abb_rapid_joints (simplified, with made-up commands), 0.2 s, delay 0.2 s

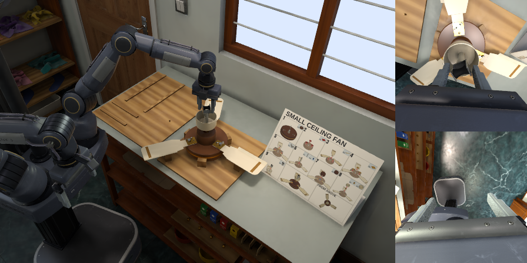R joints -4 7 15 91 -21 89 20, 395 -206 400, 0 0 -100, 0 -100 0, 110. L joints 9 35 -15 65 -10 75 72, 537 417 257, 0 -1 -100, 100 0 0, 48. Torso joints 581. Base. Camera 948 -627 1201, -29 66 -69, 92 39 -1
T_ROB_R: MoveAbsJ [-3.7,6.8,14.8,91.1,-20.7,89.1,20.1], v10, fine, tool0;
T_ROB_R: g_MoveTo 110.0;
T_ROB_L: MoveAbsJ [8.6,34.5,-15.1,64.8,-10.1,74.8,71.6], v10, fine, tool0;
T_ROB_L: g_MoveTo 47.5;
Set_torso [581.4];
Set_base [0.0,0.0,0.0];

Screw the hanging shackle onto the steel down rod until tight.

T_ROB_L: MoveAbsJ [5.5,35.2,-20.5,64.7,-6.9,74.5,95.5], v150, fine, tool0;
T_ROB_L: g_MoveTo 10.5;
Set_base [-0.1,0.0,0.0];
